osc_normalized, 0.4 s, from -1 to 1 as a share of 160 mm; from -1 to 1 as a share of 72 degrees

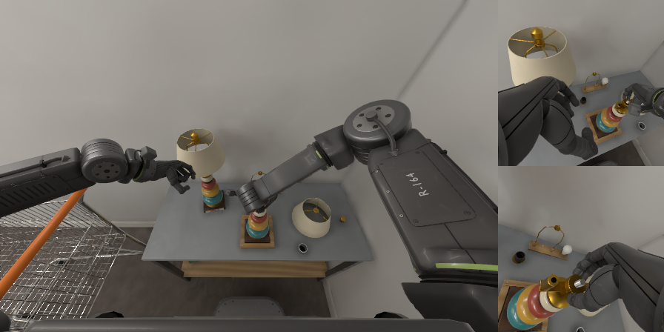R 453 -39 311, 0 1 -100, 88 -47 0, 24, tips 10 20 105, 21 57 106, 5 57 106, -8 33 54, -18 33 50. L 411 164 472, -25 -64 -72, -95 3 31, 23, tips 13 -15 91, 14 -64 91, 5 -37 63, -8 -33 55, -18 -33 50. Base. Head 0 48. Camera 133 3 859, 67 0 -74, 0 -100 0

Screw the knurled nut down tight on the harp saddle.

[-0.003, -0.001, 0.001, 0.003, 0.004, 0.618, 0.27, 0.003, -0.016, 0.001, 0.001, 0.011, 0.002, 0.001, 0.012, 0.003, 0.000, 0.000, 0.000, 0.000, 0.000, 0.000, 0.000, 0.000, 0.000, 0.000, 0.000, 0.000, 0.41, 0.000, 0.000, 0.000, 0.000, 0.000, 0.000, 0.000, 0.000, 0.000, 0.000, 0.000, 0.000, 0.000, 0.000, 0.000, 0.000, 0.000, 0.000, 0.000, 0.000]
